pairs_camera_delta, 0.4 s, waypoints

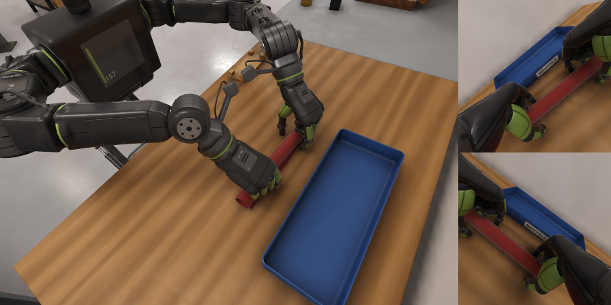R 64 62 544, 16 48 86, 87 35 -35, 31, tips 15 15 124, 15 78 125, 6 43 75, -10 40 66, -22 39 60. L 155 -33 606, -2 66 76, -65 -59 49, 31, tips 15 -15 124, 15 -78 125, 6 -43 74, -10 -40 66, -22 -40 59. Base. Camera 1376, -8 -59 -81

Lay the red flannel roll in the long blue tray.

R: position x=+0 y=+0 z=+0 grip=-8 thumb thumb_x=+0 thumb_y=+6 thumb_z=+0 index index_x=+0 index_y=-7 index_z=+0 middle middle_x=+0 middle_y=+0 middle_z=+0 ring ring_x=+0 ring_y=+0 ring_z=-1 little little_x=+1 little_y=+0 little_z=-1 | L: position x=+0 y=+0 z=+0 grip=-8 thumb thumb_x=+0 thumb_y=-5 thumb_z=+0 index index_x=+0 index_y=+7 index_z=+0 middle middle_x=+0 middle_y=+0 middle_z=-1 ring ring_x=+0 ring_y=+0 ring_z=-1 little little_x=+0 little_y=+0 little_z=+0 | base forward=+0 left=+0 turn_left=+0.0
